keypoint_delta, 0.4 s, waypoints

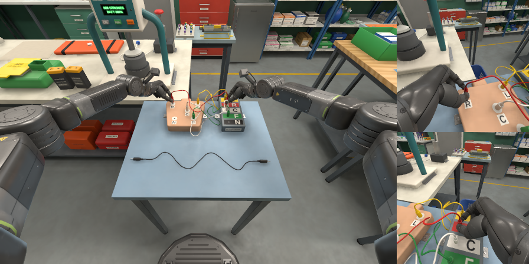R 139 485 608, -56 83 7, 10 -2 99, 0, tips 16 37 124, 16 58 126, 6 45 63, -10 43 57, -22 42 51. L -129 486 617, 57 82 6, 9 1 -100, 0, tips 16 -35 124, 16 -58 126, 7 -44 65, -10 -43 58, -21 -41 52. Base. Head 0 49. Camera 558, 0 76 65, 100 0 0

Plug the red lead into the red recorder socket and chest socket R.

R500507499t503527488i505472487m500500500r500500501l500500500 L500507499499500504500500495t501483494i503518494m500499498r500500499l500499499 B500500500 E499500
